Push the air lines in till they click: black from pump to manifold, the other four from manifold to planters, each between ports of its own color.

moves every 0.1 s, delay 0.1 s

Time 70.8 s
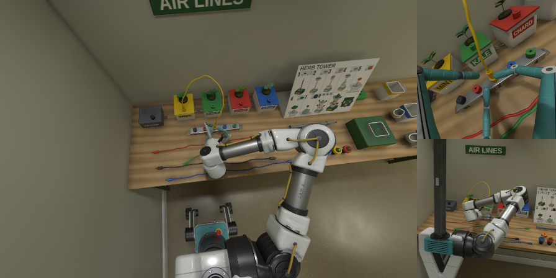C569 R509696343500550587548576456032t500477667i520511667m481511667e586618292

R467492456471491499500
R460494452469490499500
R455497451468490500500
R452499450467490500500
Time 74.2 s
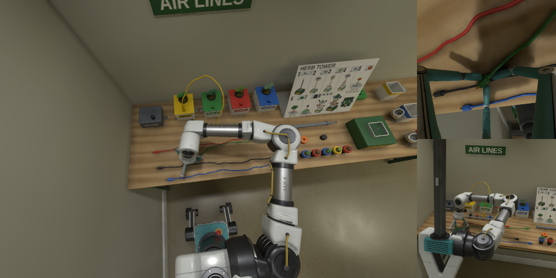C569 R471717294483598492570507429022t500483667i516509667m485509667e572637300

Rt500499500i500500501m500499500
Rt500503498i497498498m503498498
Rt500507495i493495495m507495495
Rt500511494i490493493m511494494
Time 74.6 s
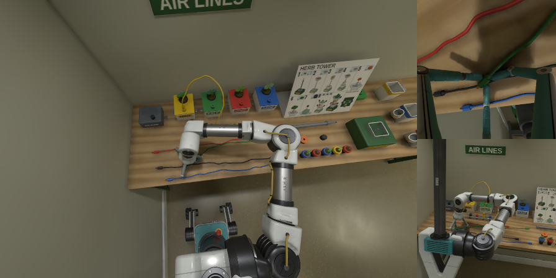C569 R471717294483598492570507429019t500484668i514508668m486508667e572637300

Ri492494495m508494495
Rt500508496i494495497m506495497
Rt500507497i495496498m504496498
hold
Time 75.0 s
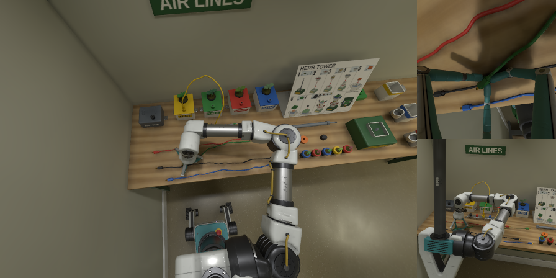C569 R471717294483598492570507429012t500486666i510507665m491507665e572637300

hold
R500497499
R500494499
R502488499
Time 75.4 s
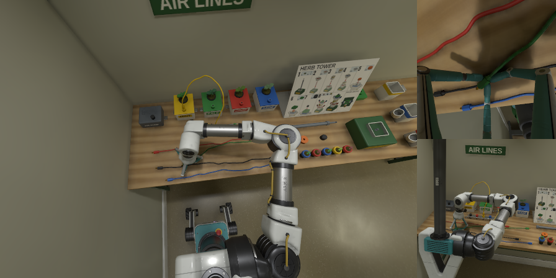C569 R471717294483598492570507429013t500486667i510508665m491507665e572637300

R505481498
R512471498e514485495
R520462499502498499500
R530454502505495499500
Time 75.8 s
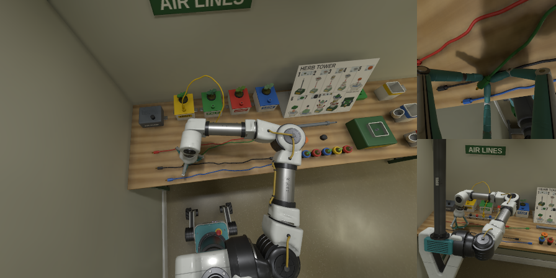C569 R474710293482598492570507429013t500486667i510508665m491507665e574634299

R539450503508492498500
R545450507513487497500
R549453510517483496500
R549458514521479495500t500509496i494494497m505495497
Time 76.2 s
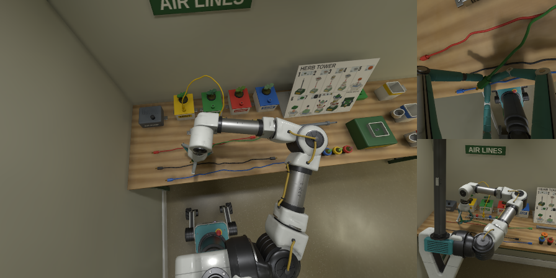C569 R487694296485599501577513438013t500486667i510508665m491507665e585625294

R550462518523477495500t500508497i495495498m504495498e546481472
R550467522525476495500e550488469
R550471525525476494500e553495467
R548476528525476494500t500508496m505495498e552503466
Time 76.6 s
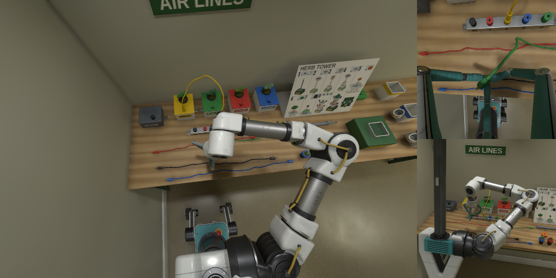C569 R504682304486596524591522465012t500486667i510508666m491507665e600618286

R545479531525477494500e554510464
R542484534525477495500
R539487537525476495500
R535490539526476494500
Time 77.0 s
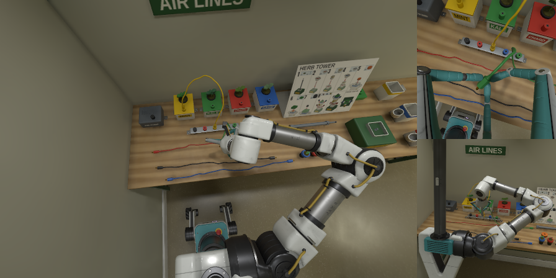C569 R519675317482587546598522498012t500486667i510508666m491507666e617620274

R530493542526476494500
R524496543526476495500
R518499545525476495500
R512502547525476495500
